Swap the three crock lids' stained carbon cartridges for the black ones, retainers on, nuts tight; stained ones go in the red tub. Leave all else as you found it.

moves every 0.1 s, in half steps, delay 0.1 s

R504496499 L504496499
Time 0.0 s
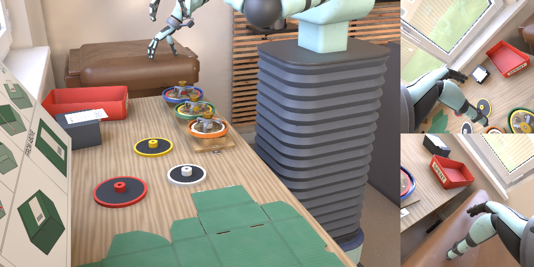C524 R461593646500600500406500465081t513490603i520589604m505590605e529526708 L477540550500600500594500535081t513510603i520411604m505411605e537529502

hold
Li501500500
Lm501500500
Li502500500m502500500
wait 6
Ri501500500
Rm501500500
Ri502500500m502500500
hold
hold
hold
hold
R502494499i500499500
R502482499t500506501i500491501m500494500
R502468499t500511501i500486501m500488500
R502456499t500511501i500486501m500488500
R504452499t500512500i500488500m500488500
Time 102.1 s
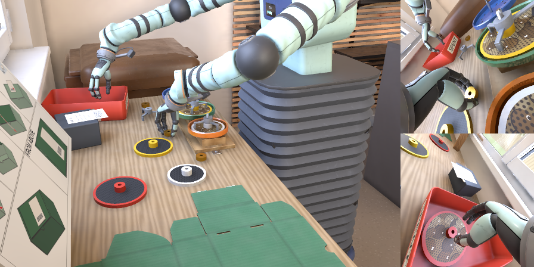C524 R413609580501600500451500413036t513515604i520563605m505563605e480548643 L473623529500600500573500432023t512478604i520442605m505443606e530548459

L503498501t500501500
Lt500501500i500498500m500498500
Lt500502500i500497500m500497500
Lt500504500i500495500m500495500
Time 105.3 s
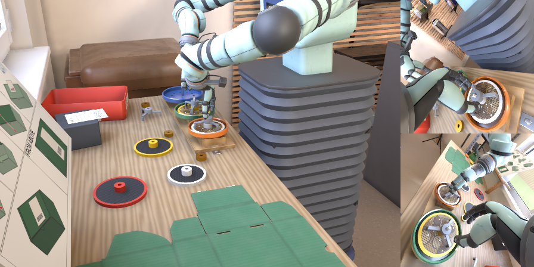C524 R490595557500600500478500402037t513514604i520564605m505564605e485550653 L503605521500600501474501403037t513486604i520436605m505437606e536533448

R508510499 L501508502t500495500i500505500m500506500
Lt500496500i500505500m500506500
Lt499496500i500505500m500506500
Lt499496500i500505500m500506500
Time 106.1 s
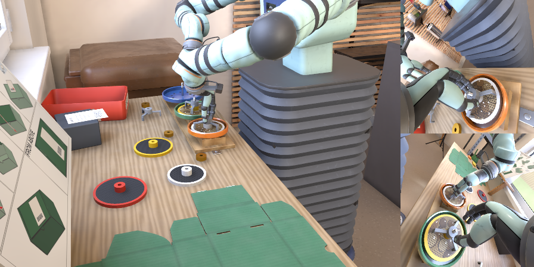C524 R493598557500600500480500402037t513514604i520564605m505564605e485552652 L502608522500600500469500405021t513480605i520446606m506446605e535535449

Lt502478493i499510497m499510496
Li499511497m500511496
R501498502
hold
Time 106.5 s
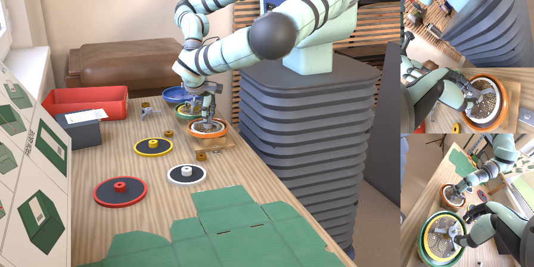C524 R492598557500600500480500402037t513514604i520564605m505564605e485552652 L502608521500600500469500405018t513477604i520446605m505447605e535535449

R503498501 Lt502479493
R503498501 Lt501482494i498509497m499509496
hold
hold
R503510501 L503482501500496500500
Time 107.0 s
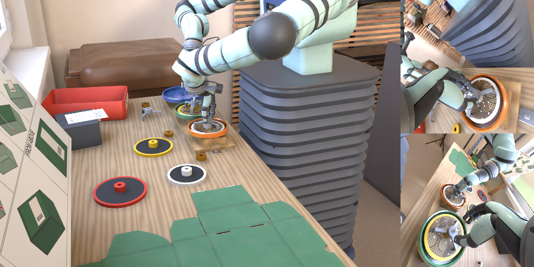C524 R492598557500600500480500402037t513514604i520564605m505564605e486552653 L502608521500600500469500405018t513478604i521446605m505448605e535535449

R503522501500498500500 L503466501500490500500t501485496i498507498m500507497e503472490
R503532501500496500500 L502452499500480500500
R503536501500496500500t500503500i500498500m500497500 L502444499500472500500
R503528501t500505500i500496500m500495500 L504444500500470500500t502483495i499509497m500508497
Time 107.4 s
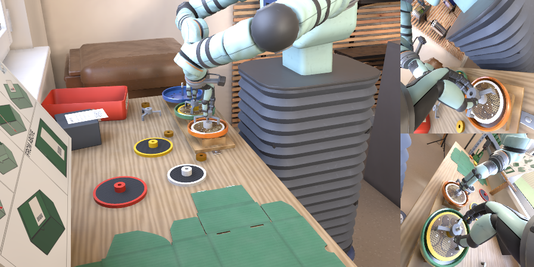C524 R492602557500600500481500402037t513514604i520564605m505564605e487555653 L502603521500600500475500403018t513478604i520446605m505448605e536530447

R503518501500498500500 L506448498500470500500t502480494i499510497m500509496
Rt500504500i500496500m500495500 L508460482500470500500t502478493i499511497m500510496
Rt500504500i500496500m500495500 L515476465502470499500
Rm500495500 L523496442502470499500t502479493i498511496
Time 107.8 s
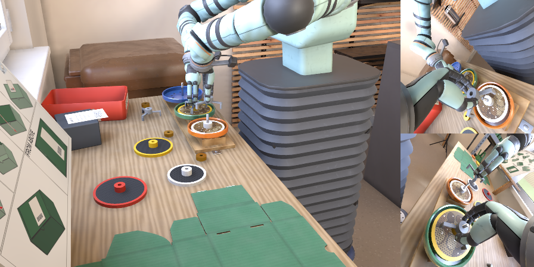C524 R493608557500600500484500401028t513519604i520560605m505559605e488557653 L503591520500600500501500400018t513477604i520446605m505448605e542521442

R502498499t500504500i500496500m500495500 L530512425500468500500
Rt500504500i500496500m500499500 L533524417500468500500
Rt500499500i500496500m500501500 L533534417499470498500t501481494i498510497m500509496e575494478
Rt500504499i500499500m500497499 L533544422499470498500t501486496i498508498m500507498e565492484
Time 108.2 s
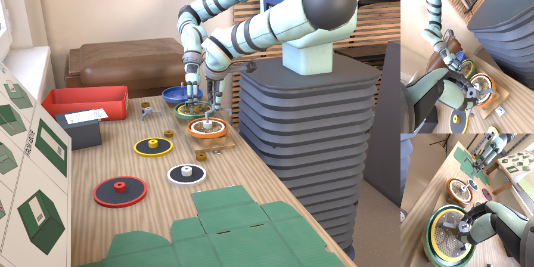C524 R493608557500600500483500401022t513521605i520556605m505555606e488557653 L509593504500600501526501403018t513477604i520446605m505448605e560518435

R501496502t501512497i499496499m500493498 L530552425498470501500e556502490
R501480502500496500500t502520494i499493497m500490496 L525558435498470501500m500507497
R501462502500490500500t501515496i499494498m500492497 L521562447500468500500
R501448502500480500500t501515496i499492498m499491497 L515560465498468501500t501483495i499510497m500509496
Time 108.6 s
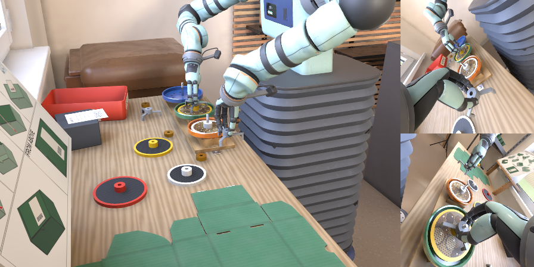C524 R493607557500600500484500401020t513523604i520556605m505555605e488556653 L515603489500600501545501411019t513477604i520445606m505447606e573518432

R503440501500472500500 L508554482498472501500t501481494
R498442501500468500500t501517495 L502538495500480500500t502479492i498511496m499510495
R490450497500466500500t502519494i499491497m500490496 L501522502500490500500t501484495i498508497m499508496
R471468490500466500500t502521493i499490497 L501512502498496501500t500495499i499503499m500503499
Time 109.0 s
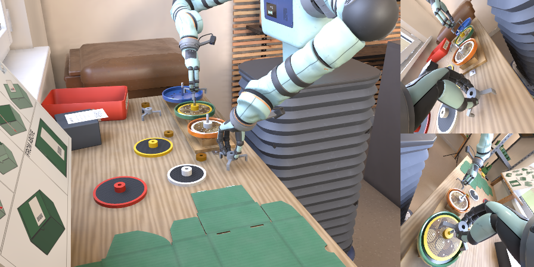C524 R492594557500600500504500400019t513523604i520555605m505554605e482544652 L517617482500600501565501424018t513477604i520446605m506447606e574523432

R450488480499468498500 Lt500501500i500499500m501499500
R429508471499468498500 L503498501t500501500m501498500
R415526466500468500500 Lt500501500i500498500m500498500
R410540465501468502500 Lt500502500i500497500m500497500
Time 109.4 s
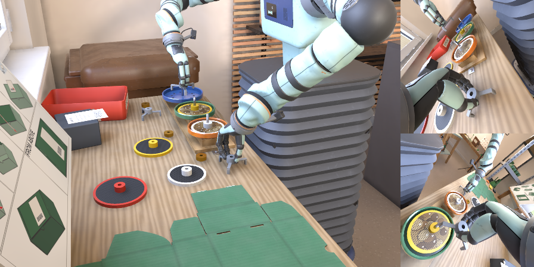C524 R481592552501600500529500404018t513524604i521555605m505554605e478539646 L517619482500600500566500425022t513479605i520445605m506446606e573525432

R415550468499468503500 Lt500505500i500494500m500493500
R425560470499468503500 L501498504t500504500i500494500
R435568475501466502500 Lt500501500i500494500
R458568484501466502500 Lm499499500
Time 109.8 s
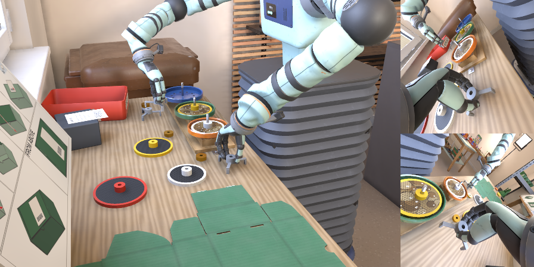C524 R462603545501600500552500415018t513524604i521555605m505554605e476547629 L517619482500600500566500425030t513483605i520440605m506440605e573525432

R478562493499470503500
R491548499499480503500
R501532502501488502500t502516495i498492498m500492497 Li500500501
R503516503t500505499i499497499m500497499
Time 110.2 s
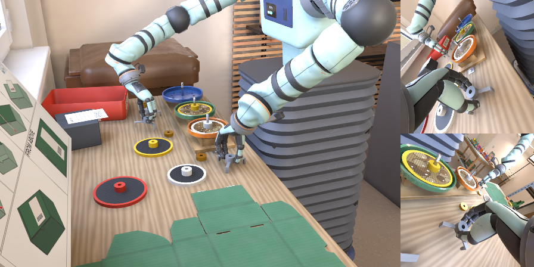C524 R455617542501600500569499428018t513524604i521555605m505554605e479553612 L517619482500600500566500425032t513482605i520437605m505439605e574525432

R501504504t500499500i500501500m500501500 Li501501501
Rt500499500m500501500 Li501501500
Rt500499500i500502500m500502500 Li501501500
Rt500498500i500502500m500502500 Li500501500
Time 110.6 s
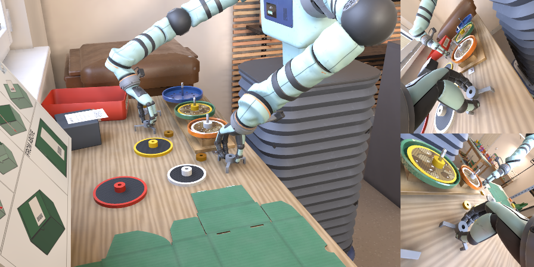C524 R455619542500600500571500429022t513522605i520556605m506555606e479554611 L517619482500600500566500425031t513482605i520438606m505439605e574525432

Rt500496500i500505500m500505500 Li500501500
Ri500503500m500505500
Rt500498500
Rm500501500 Li500501499
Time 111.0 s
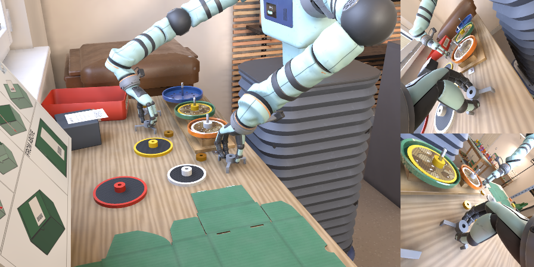C524 R455619542500600500571500429027t513519605i520560605m506558605e479554611 L517619482500600500566500425031t513482605i520439606m505439605e574525432

hold
hold
hold
Li499500500
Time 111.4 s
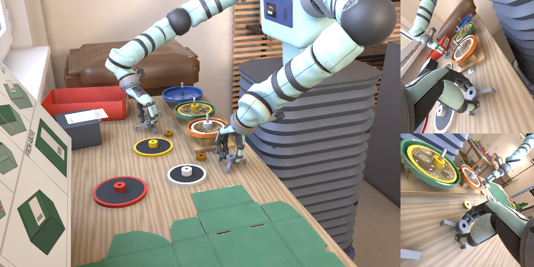C524 R455619542500600500571500429030t513518605i520561605m506560605e479554611 L517619482500600500566500425030t513482605i520440605m505439605e573525432

R503488503500502500500t500497500i500503500m500504500 L501488502t500502500i499497501m500497500
R503474503500504500500 L501472502500498500500
R504458500500510500500 L498460501500494500500t500502500m500498500
R512446498500518500500 L492456501500492500500
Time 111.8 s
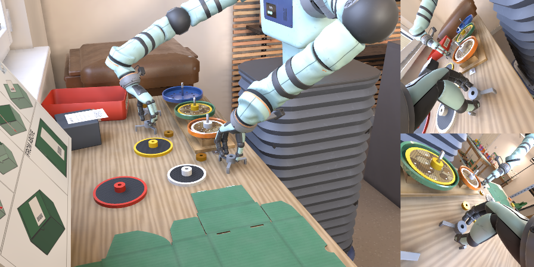C524 R455617542500600501570500428034t513516605i520563605m506562605e479553612 L517617482500600500567500425033t513483605i520438606m505437605e574523432

R529442491500522500500 L472460493500490500500
R552444480498524501500 L446472482500488500500i501500500
R571450472500524500500 L426488472500488500500
R584456467499524498500 L411500467500488500500e445514508
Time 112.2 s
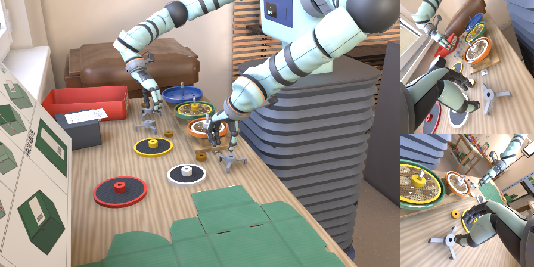C524 R462605539499600500557501418036t513515605i521564605m506564605e476549621 L510609479500600500572500431035t513484604i520437606m505437606e574519432

R591464464499524498500 L415508468498488501500
R593470463499522498500 L430512473498488501500
R593476463499522498500 L450514480499490503500
R591482464498524501500 L471516490
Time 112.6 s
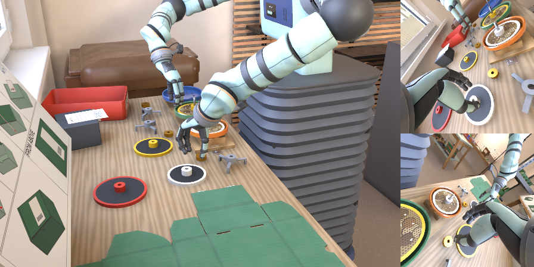C524 R481597531500600501541501409036t513515605i521564605m506564605e475544623 L492611472501600501578500437035t513484604i520437606m505437606e563524434

R582490467500524500500 L485512495
R569498472499524498500 L496504500
R549506482499520498500
R529512491499512498500
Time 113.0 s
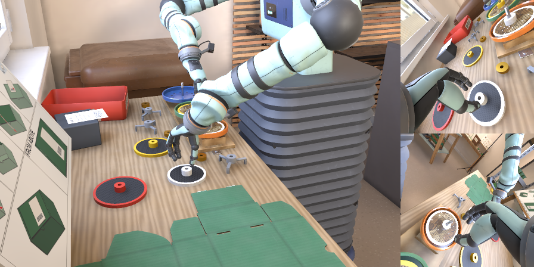C524 R499596523500600501524501403036t513515605i521564605m506564605e475544616 L488614470500600500579500439035t513484604i520437606m505437606e560527435

R515510499
R505504502498502501500
hold
R501498502500500500500
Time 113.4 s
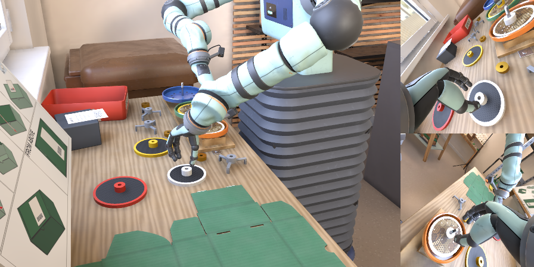C524 R503598522500600500518500402036t513515605i521564605m506564605e476548614 L488614470500600500579500439035t513484604i520437606m505437606e560527435

hold
hold
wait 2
R500498504 L500496504
hold
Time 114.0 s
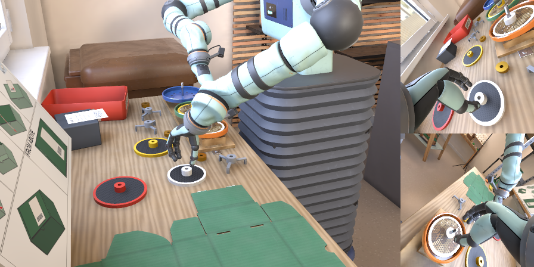C524 R503598522500600500518500402036t513515605i521564605m506564605e476548614 L488614470500600500579500439035t513484604i520437606m505437606e561527435

hold
hold
R503514501 L503506503
R503532501 L507516502
R501546502 L507522502
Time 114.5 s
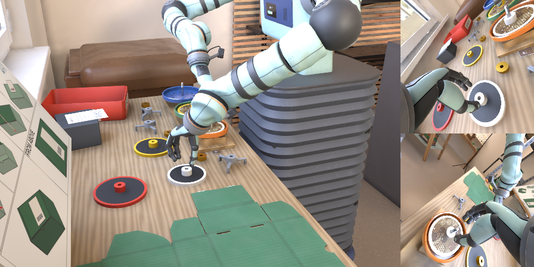C524 R503600522500600500518500402036t513515605i521564605m506564605e476549614 L488615470500600500579500439035t513484604i520437606m505437606e560528435

R501552504t500504500i499497500m500497500 L505524502t500497500i500504500m500503500
R503542503t500506500i499495500m500495500 L503520503t500495500i500507500m500505500
R503528503m500495500 L501512504t500495500m500505500
R501512504t500505500i500495500m500495500 L501504504t500495500i500507500m500506500
